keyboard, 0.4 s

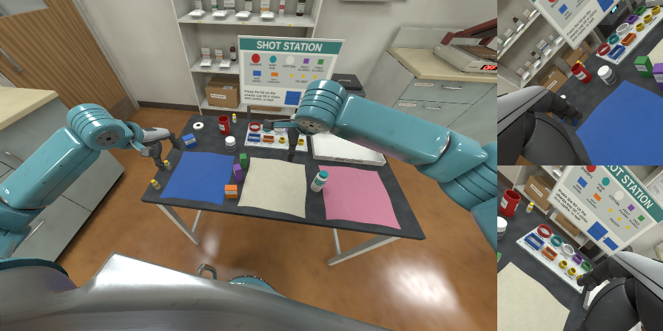R 131 357 366, 0 100 0, 22 0 98, 86, tips 15 -4 125, 21 95 127, 4 99 126. L -259 402 359, 0 100 -1, -22 -1 -98, 82, tips 15 -2 126, 21 -98 127, 4 -100 126. Base. Camera 608, 0 78 63, 100 0 0

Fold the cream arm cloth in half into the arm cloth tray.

R> d23 f13 w1 q1 x2 thumb 0 3 0 index 0 4 0 middle 0 -2 -1 L> d76 f1 w16 x3 thumb 0 -5 0 index 0 8 0 middle 0 6 0
